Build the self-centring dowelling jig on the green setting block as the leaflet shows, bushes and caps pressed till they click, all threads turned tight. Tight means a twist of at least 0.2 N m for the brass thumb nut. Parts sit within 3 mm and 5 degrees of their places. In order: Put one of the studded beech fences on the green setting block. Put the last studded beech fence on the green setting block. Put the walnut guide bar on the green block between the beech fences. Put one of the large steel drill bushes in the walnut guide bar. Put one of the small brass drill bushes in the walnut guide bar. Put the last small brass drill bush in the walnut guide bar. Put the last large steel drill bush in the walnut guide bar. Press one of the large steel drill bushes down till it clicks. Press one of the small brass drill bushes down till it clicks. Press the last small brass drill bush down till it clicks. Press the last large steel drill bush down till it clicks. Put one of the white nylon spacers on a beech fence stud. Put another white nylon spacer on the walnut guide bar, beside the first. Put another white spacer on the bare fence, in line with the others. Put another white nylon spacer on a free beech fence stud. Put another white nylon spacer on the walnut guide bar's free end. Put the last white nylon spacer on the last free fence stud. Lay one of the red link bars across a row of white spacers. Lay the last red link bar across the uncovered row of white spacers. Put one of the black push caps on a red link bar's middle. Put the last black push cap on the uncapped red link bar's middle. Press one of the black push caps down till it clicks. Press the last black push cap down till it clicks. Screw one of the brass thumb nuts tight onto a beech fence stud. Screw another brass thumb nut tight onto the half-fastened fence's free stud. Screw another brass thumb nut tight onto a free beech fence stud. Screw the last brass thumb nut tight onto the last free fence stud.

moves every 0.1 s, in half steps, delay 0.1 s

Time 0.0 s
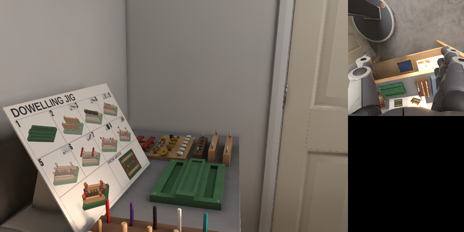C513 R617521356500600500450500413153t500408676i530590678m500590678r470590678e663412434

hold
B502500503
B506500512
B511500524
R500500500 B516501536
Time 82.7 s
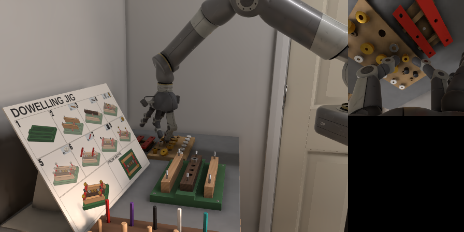C513 R488587530498600504445495583028t500473676i530624657m500524678r470622659e549467468

R500506500
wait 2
Rt500505500m500495500r500503498
hold
Rm500495500
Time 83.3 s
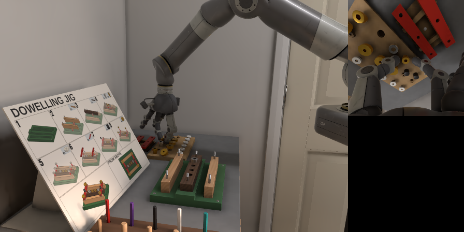C513 R488588530497600504445495583027t500474676i530624657m500524678r470623659e549467468

Rt500505500m500495500
Rt500505500m500495500
Rt500502500m500494500
Rt500502499i500499501m500494498r500499501
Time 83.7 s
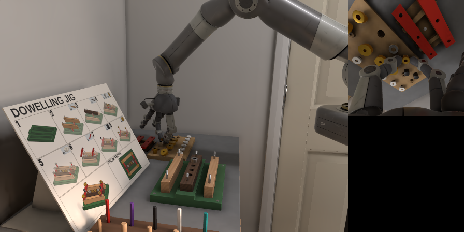C513 R488588530497600504445495583016t500479676i530624657m500518679r470624657e549467468

Rt500506497i500493506m500489495r500494505
Rt500509496m500485493r500493506
Rt500510496i500492506m500487494r500492506
R500496500t500510497i500492506m500486495r500492506
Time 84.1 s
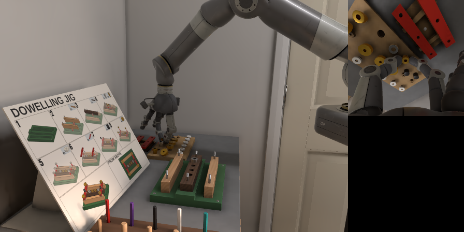C513 R488588530497600504445495583014t500479676i530620661m500516678r470620661e549467468

R500490500i500492506r500492506
R500482500i500492505r500492505
R500476500i500492505m500485494r500492505
R501466496500498500500i500492505r500492505
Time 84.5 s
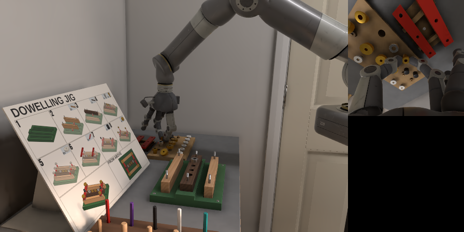C513 R488585530497600504445495583014t500480676i530609669m500517678r470609668e550466467

R503454492500494500500i500492505r500492505
R506446483500490500500i500492505r500492505
R511448470500488500500i500494503r500492504
R515458452500486500500
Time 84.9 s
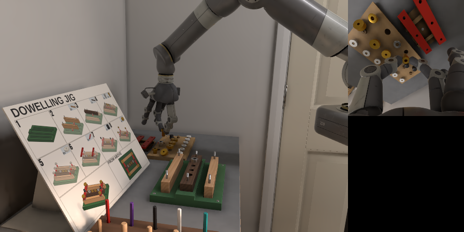C513 R488577528497600504441495581014t500480676i530601674m500517678r470601673e553460465

R520470437500484500500
R524482426501480498500i500498501r500498501
R528492416499476497500
R528500410498472499500
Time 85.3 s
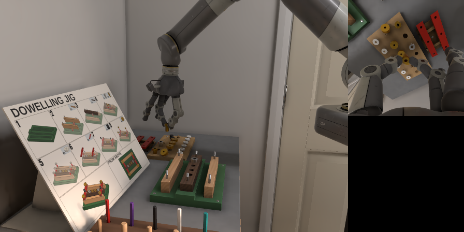C513 R493570515496600504432494573014t500480676i530597676m500517678r470596676e561450458

R531500407500470500500
R532500405501470498500
R530500404501470498500
R529500406499470497500
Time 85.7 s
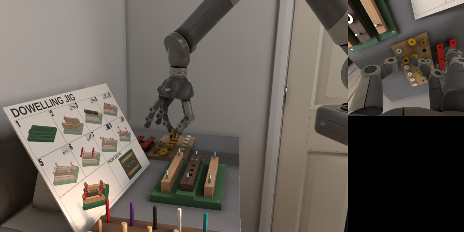C513 R499569495495600503417494555014t500480676i530596676m500517678r470595676e570442450

R531500407498470499500
R531500407498472499500e537478468
R531500407501474498500
R528502410501478498500
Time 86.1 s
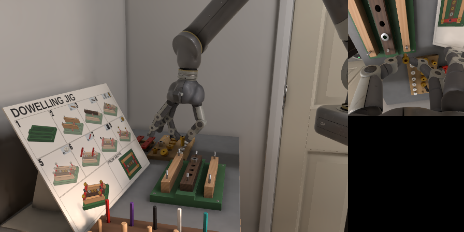C513 R506570474494600502407494535014t500480676i530596676m500517678r470595676e579436444

R528504416498484499500
R523508436498488499500
R512512460498492499500
R505510480
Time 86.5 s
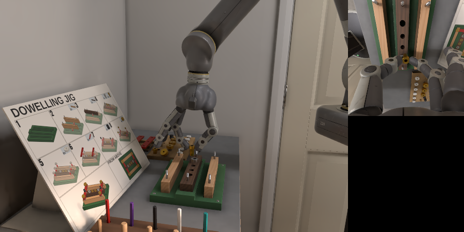C513 R512571456495600501403494522014t500480676i530596676m500517678r470595676e585433438

R502506494
hold
hold
R500508500502500501500
